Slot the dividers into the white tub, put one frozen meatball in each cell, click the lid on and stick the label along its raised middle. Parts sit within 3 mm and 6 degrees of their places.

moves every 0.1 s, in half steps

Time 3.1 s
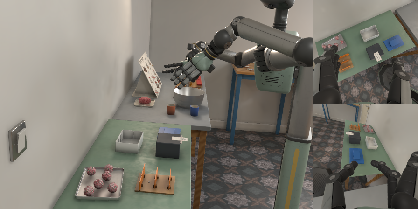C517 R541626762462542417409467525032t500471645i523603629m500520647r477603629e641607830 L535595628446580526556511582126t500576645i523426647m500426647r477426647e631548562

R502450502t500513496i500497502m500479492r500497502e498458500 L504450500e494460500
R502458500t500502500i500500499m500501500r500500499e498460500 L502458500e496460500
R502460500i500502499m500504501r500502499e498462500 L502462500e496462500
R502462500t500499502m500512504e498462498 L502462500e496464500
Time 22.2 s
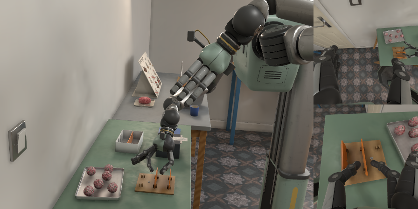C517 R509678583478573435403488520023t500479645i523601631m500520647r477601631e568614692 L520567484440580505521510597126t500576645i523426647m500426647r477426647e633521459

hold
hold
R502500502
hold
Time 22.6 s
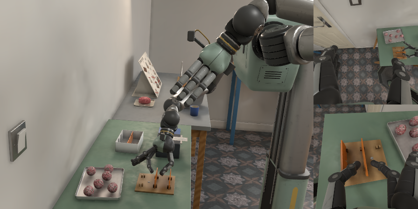C517 R509679583478573435403488520023t500479645i523601631m500520647r477601631e568615692 L520566485440580505521510597126t500576645i523426647m500426647r477426647e633521459

hold
Rt500501500i500502498m500498500r500502498
Rt500504500m500495500
hold
Rt500504500m500495500
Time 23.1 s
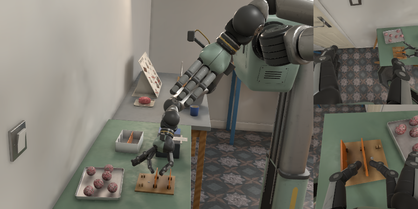C517 R509679583478573435403488520016t500481645i523600631m500516647r477600631e568615692 L520567485440580505521510597126t500576645i523426647m500426647r477426647e633521459

Rt500504500m500495500
Rt500504500m500495500
Rt500504500m500495500
Rt500504500m500495500
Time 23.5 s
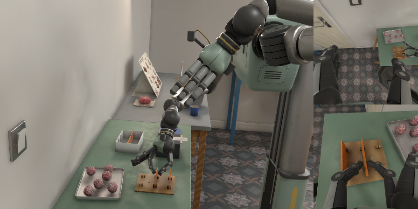C517 R509679583478573435403488520007t500486645i523600631m500510647r477600631e568615692 L520567485440580505521510597126t500576645i523426647m500426647r477426647e633521459

Rt500504500m500495500
Rt500504501m500495500
Rt500504501m500496500
Rt500501500m500498499
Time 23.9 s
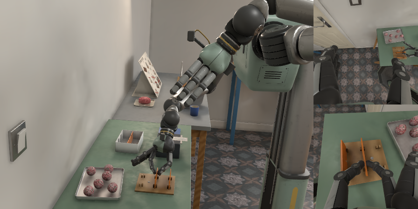C517 R509679583478573435403488520000t500489646i523600631m500507648r477600631e568615692 L520566485440580505521510597126t500576645i523426647m500426647r477426647e633521459

Rt500511494i500501499m500480489r500501499
Rt500523486i500498502m500465475r500498502
R502494502t500530479i500495504m500456463r500495504
R502478502t500529480i500493505m500458464r500493505
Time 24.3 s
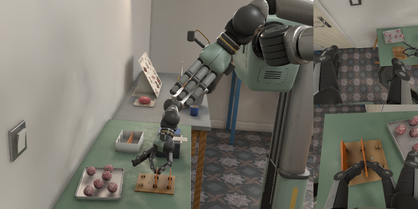C517 R509679583478573435403488520000t500491644i523598634m500505646r477598634e568615692 L520567485440580505521510597126t500576645i523426647m500426647r477426647e633521459

R500460504t500529481i500493505m500457464r500493505
R497442512500506500500t500528482i500493505r500493505e491484520
R495434526500512500500i500493504r500493504e497482530
R492448544500522500500i500493504r500493504e514484537
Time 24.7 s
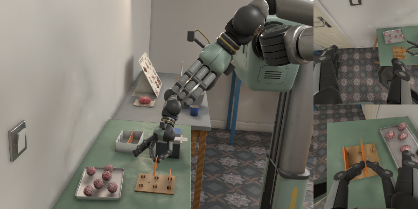C517 R507666587473573437404488527000t500492643i523587641m500505646r477587641e567612696 L520567484440580505521510597126t500576645i523426647m500426647r477426647e633521459

R490470558500530500500
R485484567500534500500i500494503r500494503
R483494569500536502500
R483500569500536502500
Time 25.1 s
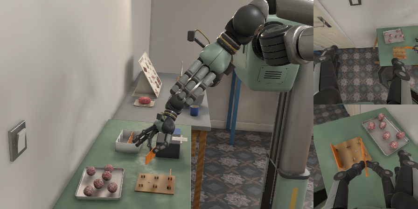C517 R504663601458573446414488550000t500492643i523581644m500505646r477581644e576609704 L520566485440580505521510597126t500576645i523426647m500426647r477426647e633521459

R483500569500536500500i500496502r500496502
R483500571500538500500
R483500569500538502500
R483500571500538502500e531486521
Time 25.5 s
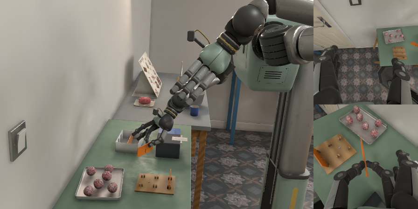C517 R499664617444573460432488572000t500492643i523579645m500505646r477578645e585607710 L520566485440580505521510597126t500576645i523426647m500426647r477426647e633521459

R483500569500536502500
R483500569500536502500
R483500569500538500500
R481500569500538500500
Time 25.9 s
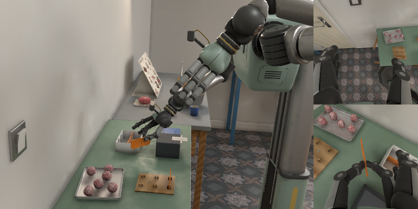C517 R495664632435573477455488588000t500492643i523578645m500505646r477578645e590604713 L520566485440580505521510597126t500576645i523426647m500426647r477426647e633521459

R481500569500538502500
R483498569500536502500e510498502
R483500569500536500500e506500502
R481500569500538500500e502504496
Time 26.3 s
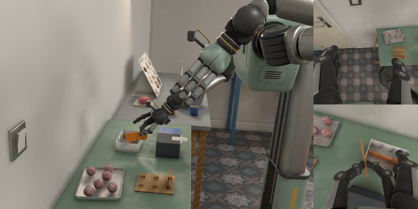C517 R491664648431573495480488597000t500492643i523578645m500505646r477578645e593604713 L520566485440580504521511597126t500576645i523426647m500426647r477426647e633521459

R481500569500538502500
R481498567502536502500
R481498565502536500500
R483498563500534500500e488508491
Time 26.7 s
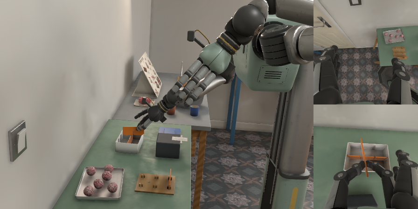C517 R487664663432572514508488599000t500492643i523578645m500505646r477578645e593606711 L520566485440580505521511597126t500576645i523426647m500426647r477426647e633521459

R486500555500530502500e486504495
R488500542500522502500e488502495
R493498526500514500500
R497498514
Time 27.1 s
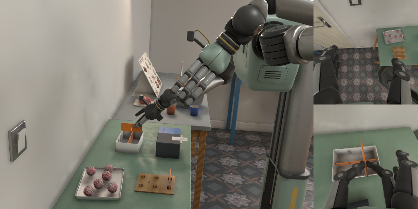C517 R484664671435572524522488597000t500492643i523578645m500505646r477578645e591607710 L519566485440580505521511597126t500576645i523426647m500426647r477426647e633521459

R500498506500504500500
R502498504
hold
hold
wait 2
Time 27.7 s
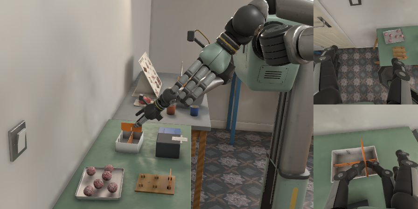C517 R484664671435572525523488596000t500492643i523578645m500505646r477578645e591607710 L520566485440580504521511597126t500576645i523426647m500426647r477426647e633521459

R502508500
R502518498500502500500
R502520498
R502518500
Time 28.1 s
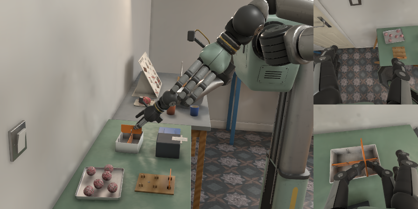C517 R484667671436572525524488596000t500492643i523578645m500505646r477578645e590608709 L520566485440580504521511597126t500576645i523426647m500426647r477426647e633521459

R502516502
R504516502
R504520500
R502526500
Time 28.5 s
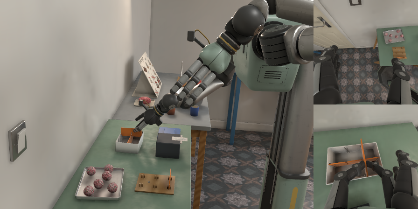C517 R484671671436572525524488596000t500492643i523578645m500505646r477578645e591609708 L520566485440580505521511597126t500576645i523426647m500426647r477426647e633521459

R502530502e494506494
R502528502
R500524502
R502520500
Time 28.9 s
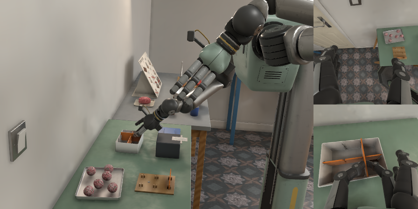C517 R484678671436572525524488596000t500491643i523578645m500505646r477578645e590610706 L519566485440580504521511597126t500576645i523426647m500426647r477426647e633521459

R502514500
R502506502
R502502502
hold
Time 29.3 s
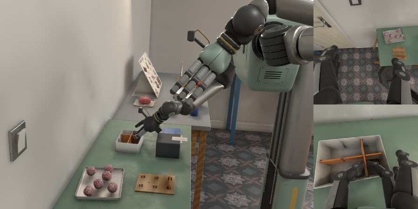C517 R484680671435572525524488596000t500492643i523578645m500505646r477578645e590611705 L520566485440580505521511597126t500576645i523426647m500426647r477426647e633521459

hold
hold
Rt500521488m500465475
R502496502t500508497m500486494
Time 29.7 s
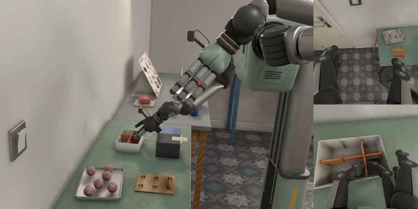C517 R484680671436572525524488596000t500491643i523578645m500505646r477578645e590611705 L520566485440580505521511597126t500576645i523426647m500426647r477426647e633521459

Rt500499500m500499500
Rm500501500
Rt500500499
Rt500500499m500500499
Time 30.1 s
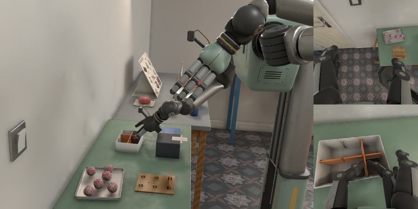C517 R484680671436572525524488596001t500489644i523578645m500507647r477578645e590611705 L520566485440580505521511597126t500576645i523426647m500426647r477426647e633521459

Rt500498499m500502499
R502496500t500493500i500508496m500509499r500508496
R502480500t500486501i500514492m500514500r500514492
R504462498t500489501i500515491m500511500r500519488
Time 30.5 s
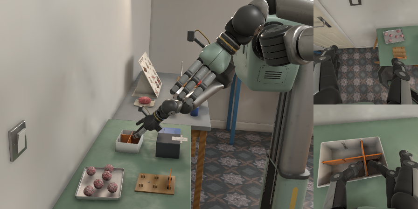C517 R484677671436572525524488596018t500481644i523587640m500517646r477587640e590611706 L520566485440580505521511597126t500576645i523426647m500426647r477426647e633521459

R513452483500490500500t500494501i500513491m500506501r500515489e501482522
R522452465500480500500t500499501i500512491r500511492
R526466451502472500500i500509493r500507495
R530484443502466498500t500501500
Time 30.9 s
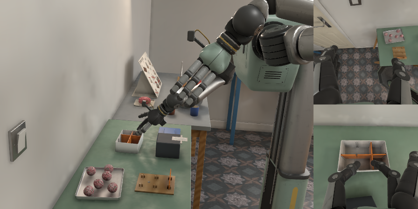C517 R488668662433572515508487599025t500478645i523601631m500520647r477602630e592607710 L520566485440580505521511597126t500576645i523426647m500426647r477426647e633521459

R533496439500464498500r500501499
R533500439500464498500i500501499r500501499e505486514
R533502439500464500500i500501499r500502498e499486514
R533500437500464500500e499488512
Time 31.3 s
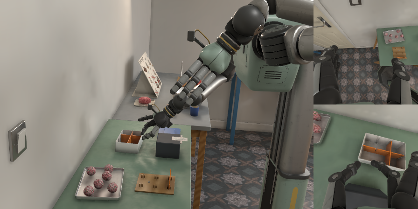C517 R495669648432573497481486597024t500478645i523602629m500520647r477601631e593604713 L520566485440580505521511597126t500576645i523426647m500426647r477426647e633521459

R535502437500464498500
R533500437502464498500
R533500437502464498500r500503497
R533500437500462498500
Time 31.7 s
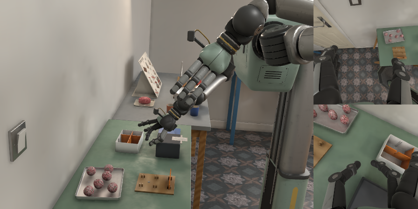C517 R502669633436574480455485588024t500478645i523602629m500520647r477601631e593604714 L520566485440580505521511597126t500576645i523426647m500426647r477426647e633521459

R535502439500464498500
R535502437500464498500
R531500437500464498500e476502497
R531500439500464498500
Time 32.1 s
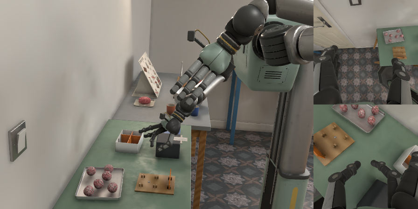C517 R508669619445575464433485573024t500478645i523603629m500520647r477601631e590604713 L520566485440580504521511597126t500576645i523426647m500426647r477426647e633521459

R533502437500462498500
R533502437500464498500
R533500437502464498500
R531500439502464498500
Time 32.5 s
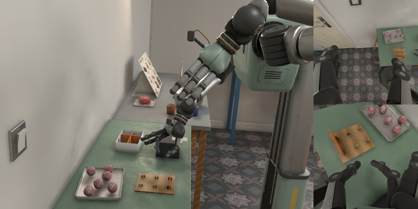C517 R515670605457576451415485551024t500478645i523603629m500520647r477601631e584607710 L520566485440580504521511597126t500576645i523426647m500426647r477426647e633521459

R531500437500462498500
R531502439500464496500
R528500445500468498500
R524500451500472498500e461510470
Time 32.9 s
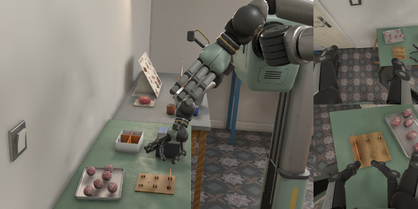C517 R522671591472577442405487528024t500478645i523603629m500520647r477601631e577610703 L519567485440580504521511597126t500576645i523426647m500426647r477426647e633521459

R517500467502480498500
R511498480500488500500
R508498490500494500500
R506498496500496500500
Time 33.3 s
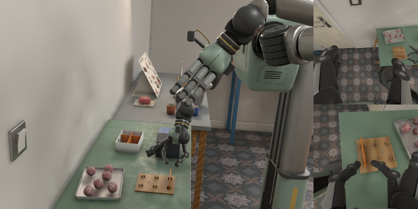C517 R524671587478578441403487520024t500478645i523603629m500520647r477601631e573611700 L520567485440580505521510597126t500576645i523426647m500426647r477426647e633521459

hold
hold
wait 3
R500500504
hold
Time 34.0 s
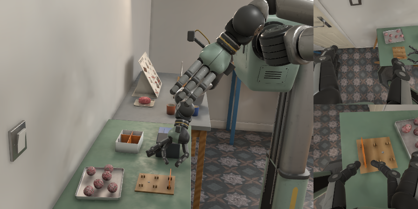C517 R523671587478578441403487519024t500478645i523603629m500520647r477601631e572611700 L520567485440580505521510597126t500576645i523426647m500426647r477426647e633521459

hold
hold
R500516498
R496532492500502498500
R496534490
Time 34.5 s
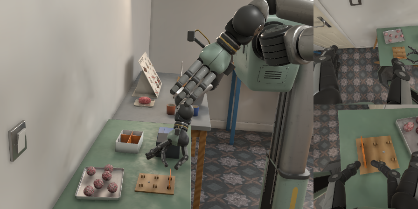C517 R523674586478578441403488520024t500478645i523603629m500520647r477601631e573613698 L520566485440580505521511597126t500576645i523426647m500426647r477426647e633521459

R498528492498500500500
R500518496
R502510498
hold
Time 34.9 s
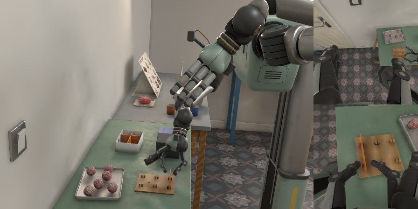C517 R522679584478577440403488520024t500478645i523603629m500520647r477601631e573614696 L520567484440580505521510597126t500576645i523426647m500426647r477426647e633521459

hold
hold
R502498500t500503500m500496500r500502498
R502498498502500500500t500505500m500495500
R502498498m500495500
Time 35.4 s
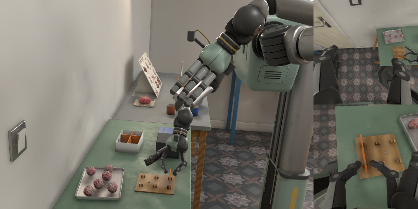C517 R522679584478578441403488520018t500481645i523603629m500517647r477600632e573614695 L520567485440580505521510597126t500576645i523426647m500426647r477426647e633521459

Rt500505500m500495500
R502498502t500505500m500495500
Rt500505500m500495500
Rt500505500m500495500
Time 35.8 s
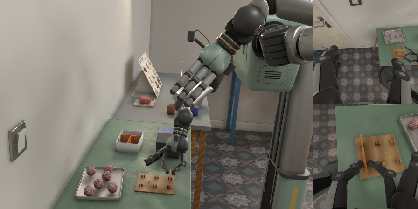C517 R522679584478578441403488520007t500486645i523603629m500511647r477600632e573614695 L520566485440580505521510597126t500576645i523426647m500426647r477426647e633521459

Rt500505500m500495500
Rt500505500m500494500
Rt500505500m500495500
Rt500501500m500498499
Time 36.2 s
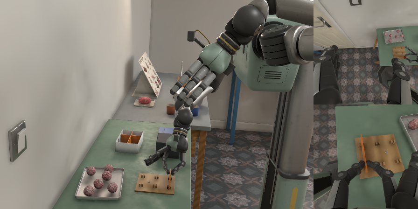C517 R522679584478578441403488520000t500490645i523603629m500508648r477600632e573614695 L520567485440580505521510597126t500576645i523426647m500426647r477426647e633521459

R502496502t500512494i500497503m500480489r500501499
R502480502t500523486i500494505m500464475r500498501
R500460504t500530479m500456463r500495504
R497442512500504500500i500494505m500457464r500494505
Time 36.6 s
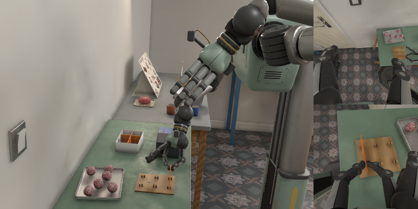C517 R522673584478578441403488520000t500492644i523597634m500506646r477594636e572614696 L520567485440580505521510597126t500576645i523426647m500426647r477426647e633521459

R491434522500512500500i500494505r500496503
R484448537500522500500t500528481i500493505r500497502e505482530
R478470549498530500500i500493505r500497502e519482535
R476486557498536500500e529486535
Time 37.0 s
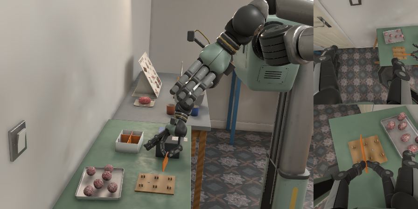C517 R518664593468578446408488538000t500493643i523590639m500506646r477590639e574610702 L520567485440580505521510597126t500576645i523426647m500426647r477426647e633521459

R473494559500538502500i500495503m500456464r500497502
R471498561500536502500
R471500561500536500500
R471500559500538500500i500497501
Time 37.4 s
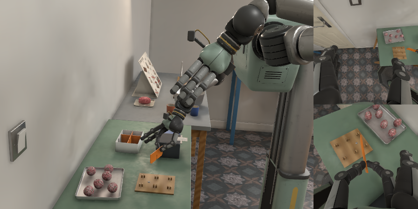C517 R512664604455578455420488559000t500493643i523586642m500506646r477588641e580608708 L520566485440580505521511597126t500576645i523426647m500426647r477426647e633521459

R474500557500538502500 L502498502
R473500559500538502500i500497502
R473498559500536500500i500495502e516492511
R472498557500536500500e510494506
